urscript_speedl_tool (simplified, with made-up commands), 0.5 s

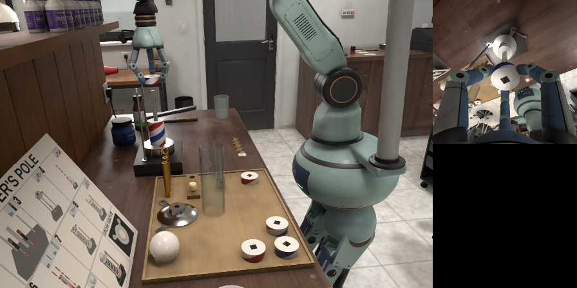R -204 200 1022, 0 100 -1, 80 0 60, 44, tips 0 -29 147, 26 15 146, -26 15 146. Base. Camera 494, -1 39 92, 100 3 0

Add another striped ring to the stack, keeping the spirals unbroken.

speedl(in_tool([0.002, -0.001, 0.020, 0.00, 0.00, 0.02]), a=5)
rq_move(202)
set_thumb([0.000, 0.000, 0.000])
set_index([0.000, 0.000, 0.000])
set_middle([0.000, 0.000, 0.000])
set_base([0.000, 0.000, 0.000])
